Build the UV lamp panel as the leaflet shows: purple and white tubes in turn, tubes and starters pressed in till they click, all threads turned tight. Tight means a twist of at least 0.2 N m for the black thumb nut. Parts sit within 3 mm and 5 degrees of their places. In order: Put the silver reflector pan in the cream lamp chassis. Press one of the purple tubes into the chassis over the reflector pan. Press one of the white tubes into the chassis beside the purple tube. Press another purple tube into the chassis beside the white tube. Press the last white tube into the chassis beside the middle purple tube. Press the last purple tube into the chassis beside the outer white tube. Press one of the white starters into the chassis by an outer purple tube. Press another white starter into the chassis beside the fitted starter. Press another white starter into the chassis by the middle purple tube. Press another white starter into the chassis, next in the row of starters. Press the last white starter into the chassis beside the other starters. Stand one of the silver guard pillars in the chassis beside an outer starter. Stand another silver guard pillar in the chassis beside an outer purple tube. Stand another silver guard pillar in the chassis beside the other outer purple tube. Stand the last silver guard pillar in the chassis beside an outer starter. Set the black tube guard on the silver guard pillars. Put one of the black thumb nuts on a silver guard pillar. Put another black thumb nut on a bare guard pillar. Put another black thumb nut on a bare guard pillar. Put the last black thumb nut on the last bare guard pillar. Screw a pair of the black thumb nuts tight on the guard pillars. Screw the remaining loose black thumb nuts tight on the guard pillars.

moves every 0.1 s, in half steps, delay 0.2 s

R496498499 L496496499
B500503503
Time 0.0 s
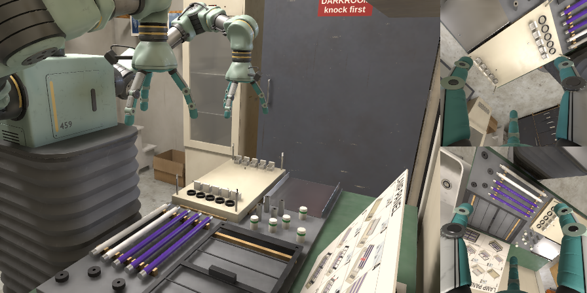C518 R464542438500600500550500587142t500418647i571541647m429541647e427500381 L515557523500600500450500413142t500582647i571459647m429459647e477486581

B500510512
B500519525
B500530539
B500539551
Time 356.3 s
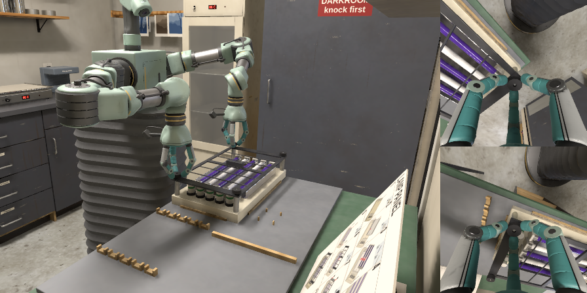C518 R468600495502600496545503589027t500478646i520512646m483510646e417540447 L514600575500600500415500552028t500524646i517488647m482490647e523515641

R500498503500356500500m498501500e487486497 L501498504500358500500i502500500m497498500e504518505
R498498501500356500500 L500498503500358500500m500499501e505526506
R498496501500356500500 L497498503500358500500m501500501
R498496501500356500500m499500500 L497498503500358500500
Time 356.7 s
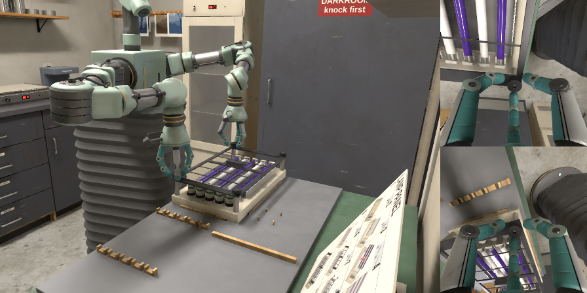C518 R468601495505600500450502587036t500474647i523513647m478513646e414537447 L515601576500600500409500458038t500526646i522486647m476486646e523519642

R500496503500356500500 L498498501500360500500
R500498503500358500500 L498498501500358500500
R500498503502356499500 L500498503500358500500
R500496503502356499500e508488501 L498498504502358499500e503520503
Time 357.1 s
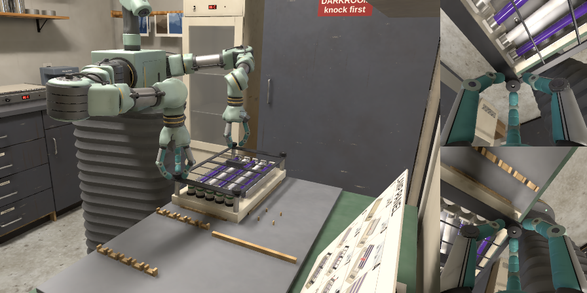C518 R468601495503600503404502527036t500474647i523513646m478513646e413536447 L514601575500600500463500407037t500526646i522486647m477487647e524525643

R497496503500356500500 L498498504500358500500e503538503
R498496501499356498500 L497498503502358499500
R498498501500356500500 L497498503500358500500
R500498503500356500500 L498496501500360500500
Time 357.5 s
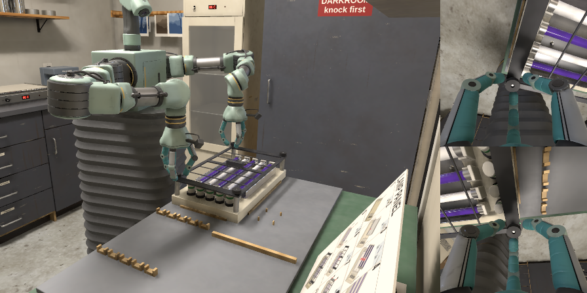C518 R468600495499600505418502443036t500474647i523513646m477513646e415534447 L514601576500600500547500412037t500526646i522486647m477487647e525531644

R498498504500358500500e524486504 L498498501500360500500
R498496504500356500500 L498498501500358500500
R498496504500356500500 L500498503502358499500
R500496503500356500500 L500498503502358499500e498546501
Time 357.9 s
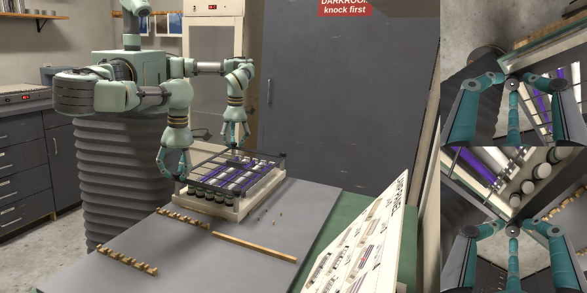C518 R468601495496600503491502400036t500474647i523513646m477513646e418532448 L514601575500600500598500479037t500526646i522486647m477487647e525537645

R500498503500358500500e518480503 L497498503500358500500
R500498503500356500500 L497498503500358500500
R497496503500356500500 L497496503500358500500
R497496503500356500500 L498498501500360500500
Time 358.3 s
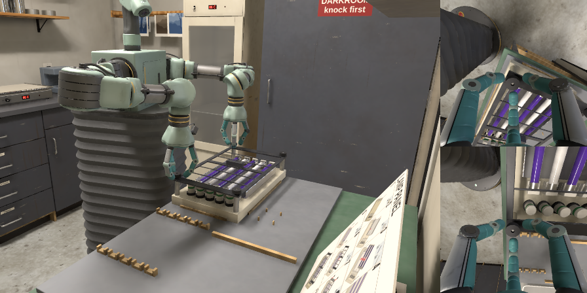C518 R468601495495600498578502438036t500474647i523513646m477513646e421529448 L514601576499600500572500570037t500526646i522486647m477487647e524545645

R497496503500388500500 L497498503500390500500
R500496503500434500500 L498498501500436500500
hold
hold
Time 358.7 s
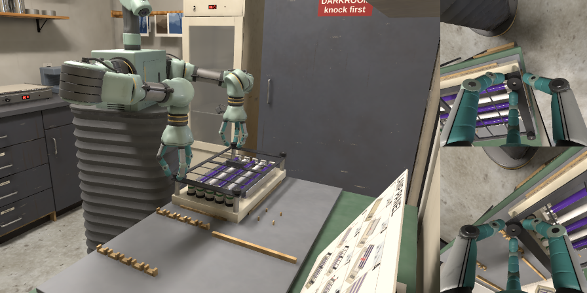C518 R468600495498600496600502501036t500474647i523513646m477513646e421527448 L514601576499600500513500599037t500526646i522486647m477487647e523552645

hold
Rt500502500 Li499501500m501501500
R497498503t500506500i496498500m504498500 Lt500496501i495503500m505503500
R497498503500502500500
R497498503500506500500t500506500i496498500 L498498504500504497500t500495500i495503500m505503500
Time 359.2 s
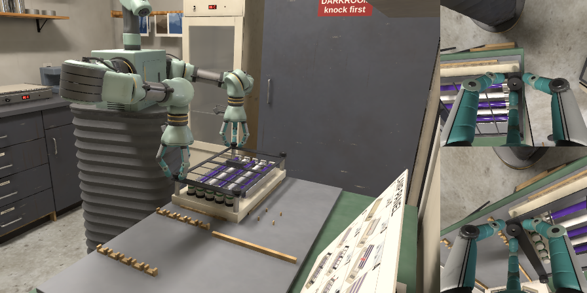C518 R468600495498600496600503507035t500475647i523513646m477513646e421527448 L514601575499600500508500600036t500526646i522487647m478487647e523552645

R500496503500512500500t500506500i496498500m504498500 L498498504499512498500t500494500i495503500m505503500
R500496503500530500500t500504500i496498500m504498500 L498498501500530500500t500499500i495503500m505503500
R500496503500552500500t500500499i496498500m504498500 L498498501500552500500i495503500m505503500
R500498503500586500500i500500499m504498500 L498498501500586500500t500495498i496503498m504502498
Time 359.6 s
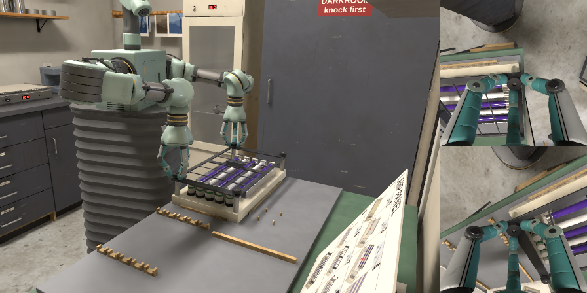C518 R468600495497600496600503502025t500481648i519511647m482510646e421528448 L514601576500600500512500599024t500522647i517490647m483490647e523551645

R498498501500614500500t500506498i496498498m503498499 L500498503500614500500t500487495i489508493m512505493
R498498501500632500500t500514495i488494494m510493494e497510500 L500498503500630500500t500485493i486511490m515507491e505464503
R500498503499636498500t500519492i481490490m516489490 L500496503500636500500t500486493i486512490m515508491
R501498502499638498500t500520490i480488488m518488488 L500496503500636500500t500485493i484514489m515510491
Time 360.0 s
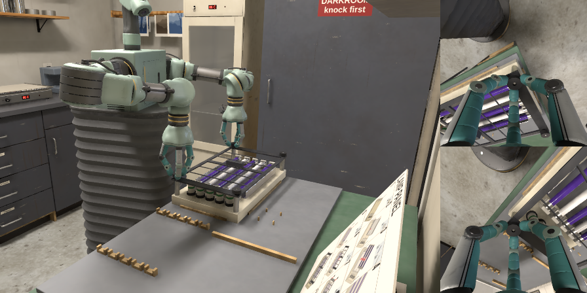C518 R468601495495600499581503441021t500481647i517510646m485510646e420530448 L514601575500600501569500572020t500520647i514489647m486491646e524545645

R501496502499638498500t500519491 L501496502500636500500t500484493i482515488m517511490
R500496500500638500500t500518491i482488489 L501496502499636498500t500483492i482516487m518511488
R503496500500638500500 L501496502497638500500
R502496499500638500500 L503496500497638500500i482517487
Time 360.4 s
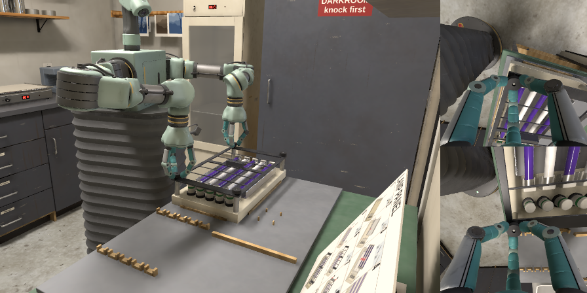C518 R467601495495600502520503402020t500482647i516510646m485508646e418532448 L514601576500600501600500507019t500519646i514489646m487491646e525538645

R502496499499638498500 L503494500500636500500
R502496499499638498500e484508500 L503494500499636498500
R502496499499638498500 L503496497499636498500
R502496499500640500500 L503494497497638500500
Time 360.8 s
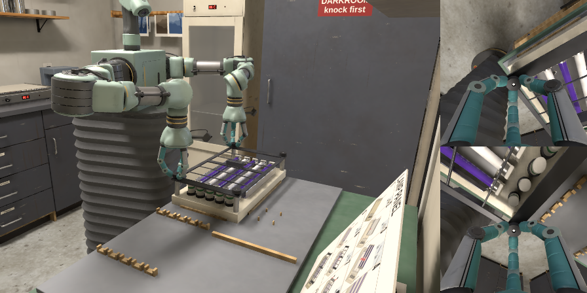C518 R467601495498600505441503420020t500482647i516510646m485508646e415535447 L514601576500600501572501431019t500519646i514489646m486491646e525531644

R502496499500638500500i483487489 L503494497500638500500t500485493i483518487
R500496500500638500500 L503494497499638498500
R499496498498638501500e502504499 L502494496499636498500
R499496498498638501500 L502494496497636500500
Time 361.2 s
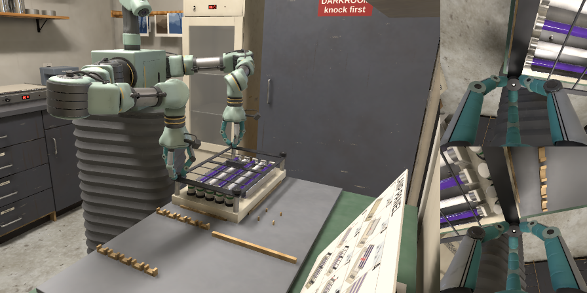C518 R468601495502600505400502502019t500483647i516510646m485509646e413537447 L514601576500600501486501401019t500518646i513489646m486491646e524525643

R499496498498638501500 L499494496498638501500i484519487m519512488
R499496498499638498500 L499494496497638500500
R497496500499638498500 L499494496499638498500
R498496501499638498500i482485489e520504502 L499494496499638498500
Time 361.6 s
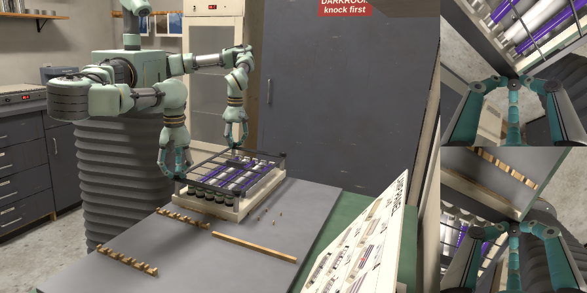C518 R468601495504600502427502569020t500483647i516510646m485509646e413538447 L514601577500600500423500436019t500519646i513489646m486491646e523520642

R498496501500638500500 L496494495500638500500t500484492i485519488
R498496501500638500500 L496494495500636500500
R498496501500638500500 L496494498498636501500
R498496501500638500500 L496494498498638501500
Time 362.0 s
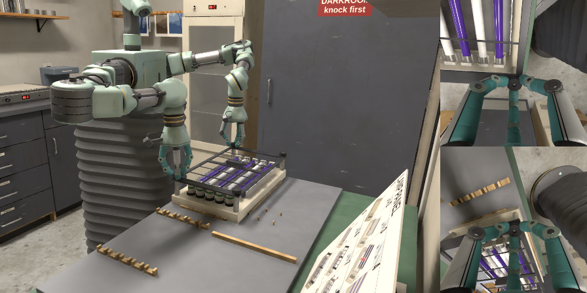C518 R468601495504600497503502600019t500483647i517510646m486509646e416539447 L515601576500600500401500515019t500519647i513490646m486492646e523515641

R498496501500630500500 L496494498498630501500
R497496503500592500500 L494494499499592498500
hold
R498494504499512498500 Li485518488m518510489
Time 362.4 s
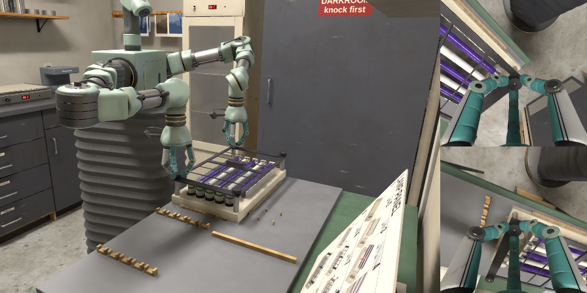C518 R468601495500600496579503561019t500483647i518509646m486509645e418541448 L515601576499600500447500585019t500520647i514491646m486492646e522512639

R498494504499502498500
Ri480487488m516488489
hold
R498496504500498500500t500513494i484490491m512490492 Lt500486494i489514491m514508492
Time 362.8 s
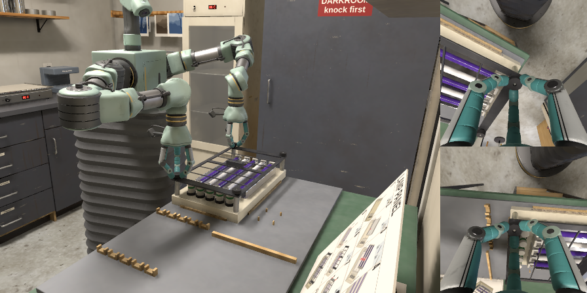C518 R468601495500600495583502556019t500483647i518509646m486509645e418542448 L515601576500600500452500588019t500520647i514491646m486492646e522512639

R498496504500494500500t500505498i495496498m504497498 L496494501500494500500t500495499i496505498m505503498
R497496503500482500500t500499500i501500500m500501500 L496494501500482500500t500501500i501500500m499500500
R497496503500442500500t500498500i502501500m499502500 L496494501500440500500t500502500i502499500m498499500
R497498503500400500500t500497500i503501500m498502500e492482496 L496496501498398501500t500503499i503499499m497499499
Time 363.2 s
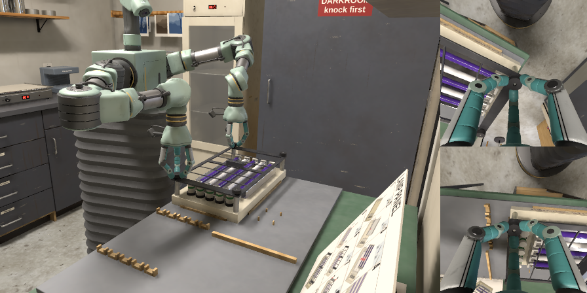C518 R468601495500600495581503558021t500482647i517509647m485509646e418542448 L515601576500600500451500587021t500521647i515491647m486492646e522512639

R498498501500370500500t500496500i504501500m497502500 L497496503498368501500t500504499i503498499m497499499
R498498501500360500500t500494500i506503500m494503500 L498498504500360500500t500505499i506497500m494497499
R498498501499358498500t500495499i504503500m495502500 L498498504500358500500t500502500m494497500
R497498503500358500500i501501500 L498498501500358500500m496497501e506530508
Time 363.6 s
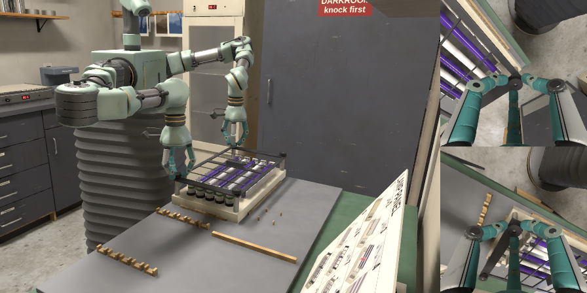C518 R468601495503600497535502594028t500478647i521511647m483511646e416539447 L515601576500600500410500544028t500525647i517489646m482490646e522515641

R497498503500358500500i499500500 L498498501500358500500
R498498501500358500500 L500498503500358500500t500499500
R498496501500358500500 L498498504500358500500i501500500
R498496501500358500500m499500500 L498498504500358500500
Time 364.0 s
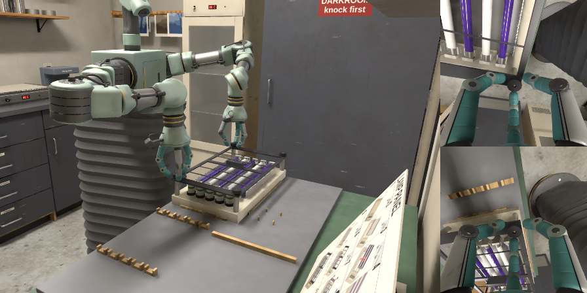C518 R468601495504600500451502587036t500474646i523513647m478513646e414538447 L515601575500600500408500460036t500527647i522487646m477487647e523520642

R500496503500358500500e503488500 L497498503500360500500e504520505
R500498503502358499500 L498498501500360500500e504534502
R500498503502358499500 L498498501502358499500
R498498501500358500500 L497500503500358500500
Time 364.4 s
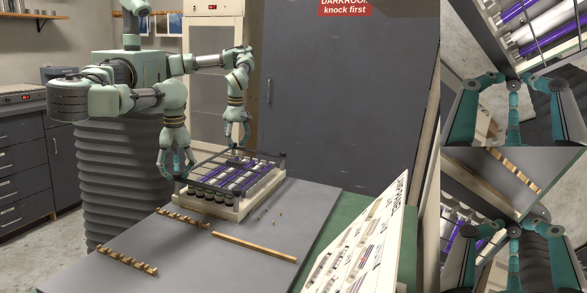C518 R468601495503600504402502518036t500474646i523513647m478513646e413536447 L515601576500600500471500404036t500526647i522487646m477487647e524524643

R500496503499358498500 L498498504500358500500
R500496503499358498500e518484503 L498498504500358500500
R498496504500358500500 L498498504502358499500
R498496501500358500500 L498498501502358499500
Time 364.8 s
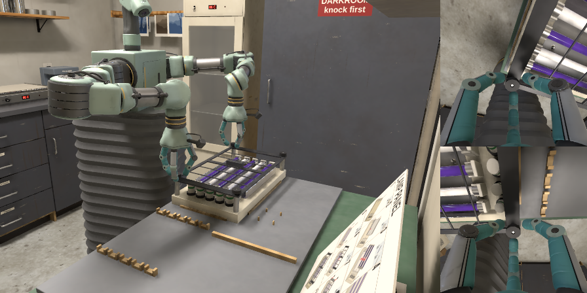C518 R468601495499600505430503429036t500474646i523513647m478513646e415535447 L515601576500600500564500423036t500526647i523487646m477487647e525531645

R498498501500358500500 L498498501500360500500
R500498503500358500500 L498498501500360500500
R498498504500356500500 L498498501500360500500e498550501
R498496504500356500500 L500498503500358500500
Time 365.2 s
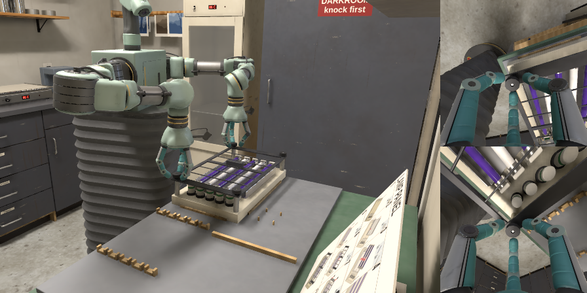C518 R468601495496600503499503400036t500474646i523513647m478513646e418532448 L515601576500600500599500488036t500526647i523487646m477487647e525537645

R498498504500358500500e519480505 L497498503500358500500
R498496504500358500500 L498496504500358500500
R497496503500358500500 L497498503502360499500
R497496503500366500500 L497498503500366500500
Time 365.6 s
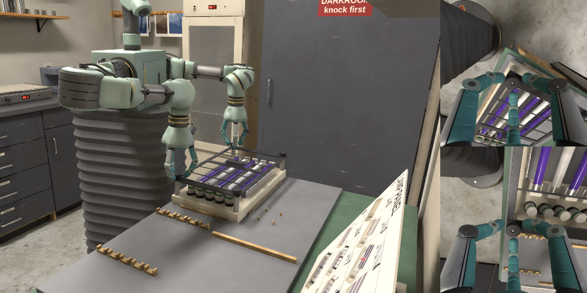C518 R468601495495600498576503435036t500474646i523513647m477513646e421529448 L515601576499600500573500568036t500526647i523487646m477486647e524546645

R498498501500406500500 L498498501500406500500
hold
hold
hold
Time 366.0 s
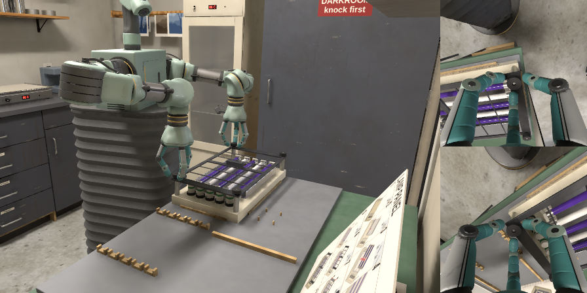C518 R468601495498600496600503502036t500474646i523513647m478513646e421528448 L515601576499600500510500599036t500526647i523487646m477486647e523551645

hold
Rt500504500i495498500m503498500 L497498503t500495500i496502500m505503500
hold
R498498504500504500500t500504500i495498500m503498500 L497498503500504500500t500495500i496502500
R498498504500510500500t500504500i495497500m503498500 L498498501500510500500t500495500i496502500m505503500
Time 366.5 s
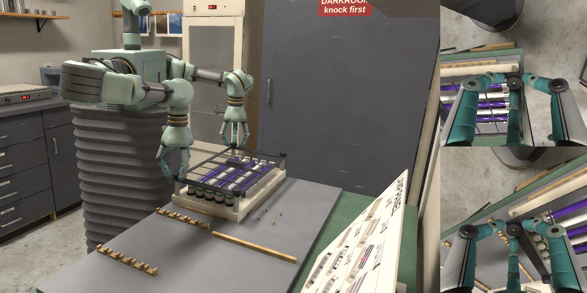C518 R468601495498600496600503503033t500475646i521512647m478512646e421528448 L515601576499600500509500600033t500524647i521488646m479488647e523551645

R498498504500530500500t500504500i496497500m503498500 L498498501500530500500t500500499i496502500m505503500
R498496501500554500500t500504501i495497500m503498501 L498498501499554498500t500501500i496502500m505503500
R498496501500588500500t500499500i500500499m504498500 L498498501499588498500i496502500m505503499
R498496501500614500500i500500499m504498500 L500498503500614500500t500495499i496503498m505503497
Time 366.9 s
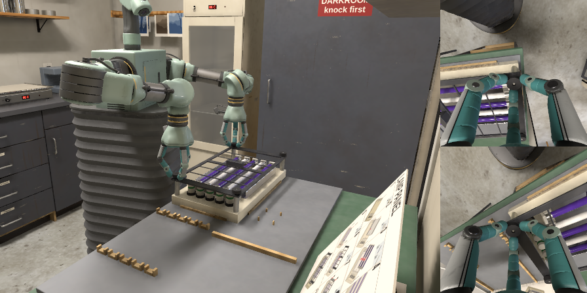C518 R468601495497600496600503493024t500480647i517510647m482510646e421528448 L515601576499600500519500598024t500521647i517490647m484491647e524550645

R498498501498630501500t500499499m505497500e499510498 L500496503500630500500t500488496i489507494m512507493
R498498501498636501500t500506498i493497497m504497498 L501498504500634500500t500485494i486511491m515508491
R498498501498638501500t500513495i485492493m511493493 L500496503500636500500t500485493i484513489m516509490
R497498503499638498500t500518493i479489489m517488488 L500496503499636498500t500485493i482515488m517511489
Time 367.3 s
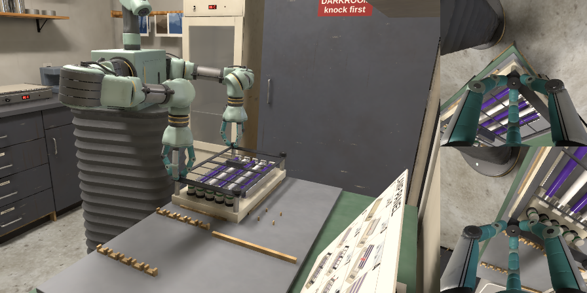C518 R468601495495600499573503431024t500478647i518509647m485510647e420530448 L514601575499600501577500564020t500520647i515488647m487492646e525543645

R498496501499638498500t500518492i479488488m519487487 L500496503499636498500t500485493m518512488
R500496503499638498500m518487488 L503496503499636498500i482516488
R500496503500638500500i481488489e486510499 L503496503500636500500
R500496503500638500500m517486488 L504496502500638500500
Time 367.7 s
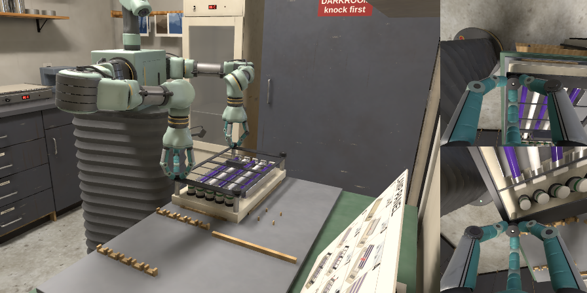C518 R468601495496600503497502400019t500481646i514509646m487510646e417533448 L514601576500600500599500486019t500519646i514488646m487491646e525535645

R500496503500638500500 L504494502498638501500
R500496503500638500500 L506494501497638500500
R501496502500638500500 L504496499497636500500
R501496502500638500500e493506498 L504496499499636498500
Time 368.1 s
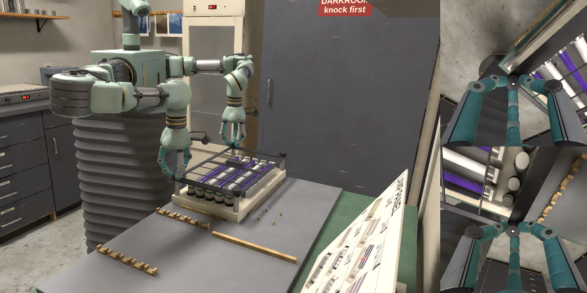C518 R467601495499600505423502436019t500481646i514509646m487510646e414535447 L514601576499600501555501417019t500519646i514488646m487491646e525529644

R501496502499638498500 L503494497499636498500
R501496502499638498500 L503494497499636498500
R501496502500638500500 L503494497497638500500
R503496500500638500500 L502496496497638500500i484517488m519511488
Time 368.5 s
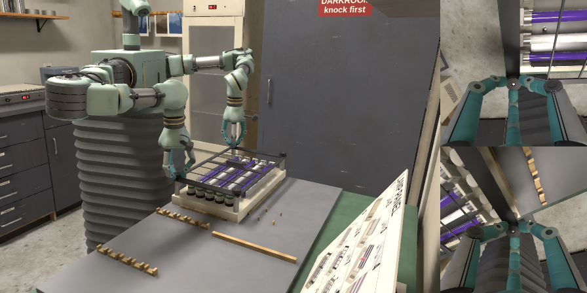C518 R467601495503600504401502515019t500482646i514509646m487510646e413537447 L514601576500600501476501403019t500519646i513488646m487491646e524523643

R503496500500638500500i481486488m517485488e514504501 L502494496497638500500
R503496500497638500500 L501494494499638498500
R502496499499638498500 L501494494499638498500
R502496499499638498500 L499494496500638500500
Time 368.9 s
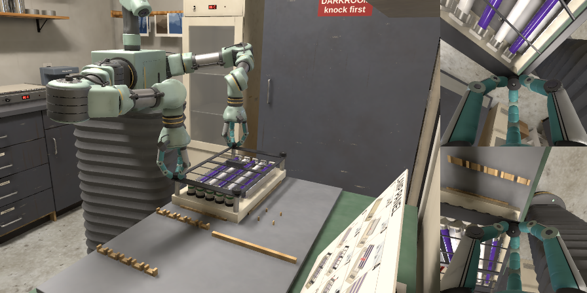C518 R468601495504600501446502584019t500482646i515509646m487511646e414538447 L514601577500600500412500453019t500519646i513488646m486492646e523518642

R502496499499638498500 L499494496498636501500
R502496499500638500500 L497494497500636500500
R502496499500638500500m516484488e520506502 L497494497499638498500
R499496498500632500500 L496494498499630498500t500484492i485516489m519509489
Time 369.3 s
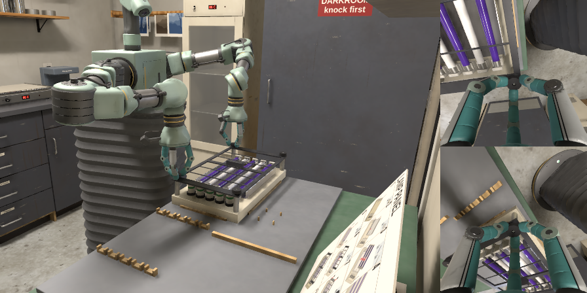C518 R468601495503600496527503596019t500482646i515509646m487511646e417540448 L515601576499600500406499535019t500520647i513489646m487492646e522514640

R499494498499592498500 L496494498500592500500
hold
R499496498499512498500m515484489
hold
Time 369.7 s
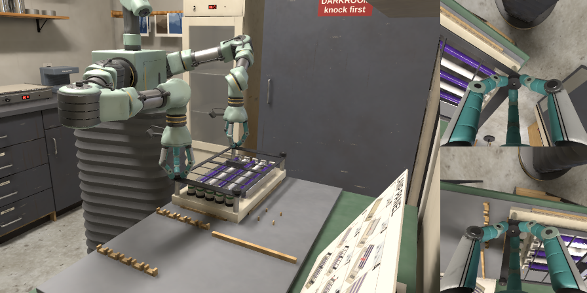C518 R468601495500600496583502556019t500481646i515509647m487510646e418541448 L515601576500600500451500587019t500520647i514490646m487492646e522512639

hold
R497498503500500500500
hold
Lt500483491m517510489
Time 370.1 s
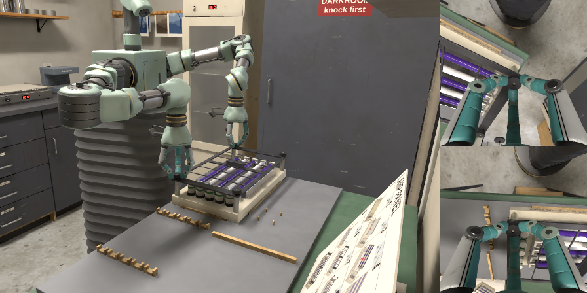C518 R468601495500600496584502554019t500481646i515509646m487510646e418541448 L515601576500600500453500588019t500520647i514490646m487492646e522512639

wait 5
Rt499517492i481487488m515487490 Lt500483492i484513489m516509490
R497496500500494500500t500508496i491494495m507493496 L496494501498494501500t500492497i493507496m508504496
R497496500500482500500t500499500i500500501m500499500 L496494501498482501500t500501500i500500501m500500501
R496496498499444498500t500498500i501501500m499501500 L496494501498440501500t500502500i501499500m499499500
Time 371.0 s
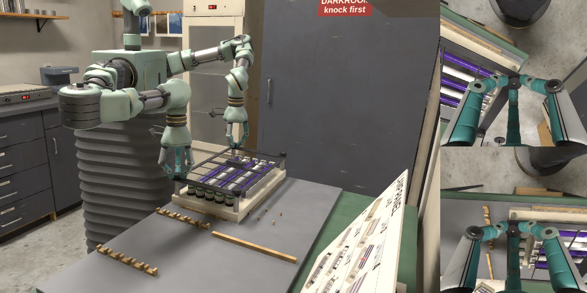C518 R468601495500600496584502554019t500481646i515509646m487510646e418541448 L515601576500600500453500588019t500520646i514490646m487492646e522512639

R496496498499404498500t500497500i502501500m498501500 L496496501500398500500t500503500i502499500m498499500
R497496500499376498500t500496500i503500499m497502499 L496498501500368500500t500503500i503498499m497499499
R497498500498366501500t500495500i507500499m494503499 L497498503500362500500t500505500i506497500m493498499
R498498501500364500500i507500499m493502500 L498500504500360500500i506498500m492498499
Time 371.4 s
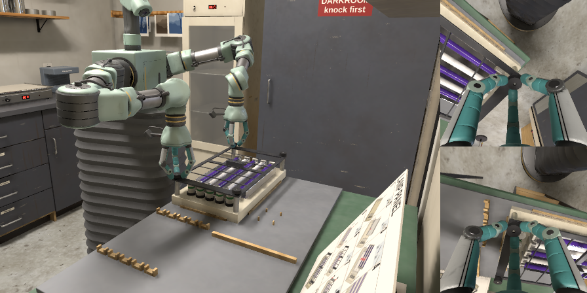C518 R468601495502600496558502582025t500479647i517513647m484511647e417540447 L515601576499600500422500563025t500523647i516489646m485489647e522514640

R498496501500364500500i505501500m495501501 L500498503500360500500t500501500
R500496503500366500500i501501500e490488498 L500500503500358500500m497499500
R498496504499366498500 L498498501500358500500
R500498503499364498500 L497498503500360500500
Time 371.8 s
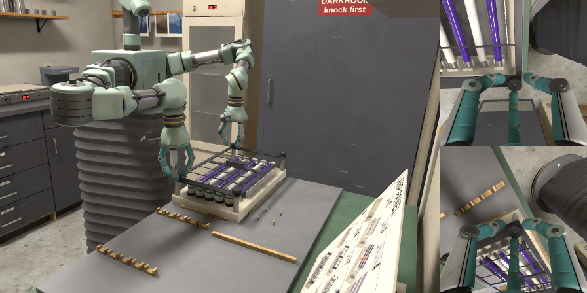C518 R468601495504600499479502598036t500474647i523513646m478513647e414539447 L515601576500600500402499482037t500527647i522487646m477487646e523518641

R497498503500364500500 L497498503500360500500
R498498501500364500500 L498498504502360499500
R498496501500366500500e503488497 L498498501502360499500
R498496501500366500500 L498498501500360500500
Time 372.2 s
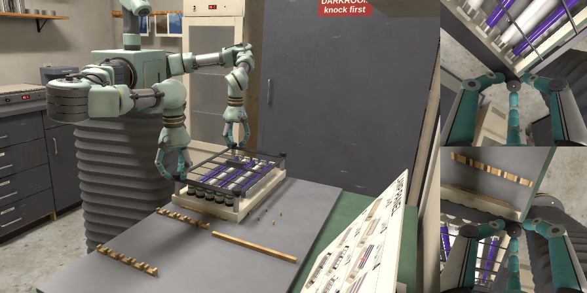C518 R468601495504600502414502550036t500474647i523513646m478513647e413537447 L515601576500600500450500413036t500526647i522487646m477487646e524522643

R498496501500366500500 L498498501499360498500
R500498503500364500500 L498498504499358498500
R500498503500364500500 L498498504500358500500
R500496503500364500500 L498498504500360500500
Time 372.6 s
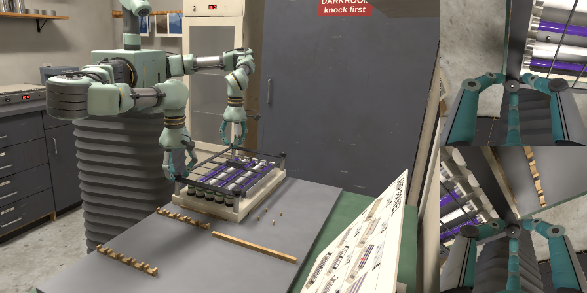C518 R468601495501600505404502471036t500474647i523513646m478513647e414535447 L515601575500600500533500406036t500526647i522487646m477487646e524527644

R500496503500366500500e517484502 L498498501500360500500
R500496503500366500500 L498498501500360500500
R498498504500366500500 L498498501500360500500
R498496504500364500500 L498496504500360500500
